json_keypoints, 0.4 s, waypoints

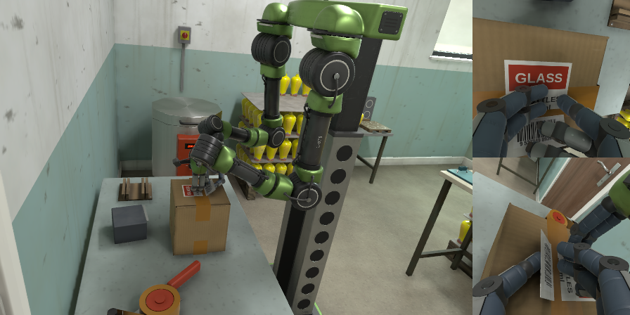R 342 65 224, 36 82 -45, 79 0 62, 13, tips 0 -15 145, 12 15 146, -12 14 146. L 391 58 219, 1 -31 -95, 0 -95 31, 10, tips 0 15 146, 12 -12 146, -12 -12 146. Base. Camera 558 1038 785, -27 -87 -41, -96 25 11
{"right": {"points": [299.6, -33.2, 278.0, 329.5, 65.0, 213.7, 355.2, 64.9, 233.9], "thumb": [0.0, -15.3, 145.3], "index": [11.5, 15.0, 146.0], "middle": [-11.5, 13.9, 146.1]}, "left": {"points": [390.5, 95.3, 333.2, 391.3, 43.8, 223.8, 391.4, 72.7, 214.4], "thumb": [0.0, 15.4, 145.6], "index": [11.5, -12.3, 145.8], "middle": [-11.5, -12.0, 145.7]}, "base": [0.0, 0.0, 0.000]}

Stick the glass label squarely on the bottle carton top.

{"right": {"points": [296.2, -32.6, 280.8, 323.7, 65.7, 214.7, 354.2, 65.7, 238.8], "thumb": [0.0, -21.3, 145.3], "index": [11.5, 14.9, 146.1], "middle": [-11.5, 15.8, 146.1]}, "left": {"points": [390.4, 94.9, 327.2, 390.8, 37.9, 219.5, 390.7, 77.6, 206.6], "thumb": [0.0, 15.6, 145.7], "index": [11.5, -22.4, 149.9], "middle": [-11.5, -24.2, 149.8]}, "base": [0.1, -0.2, 0.000]}
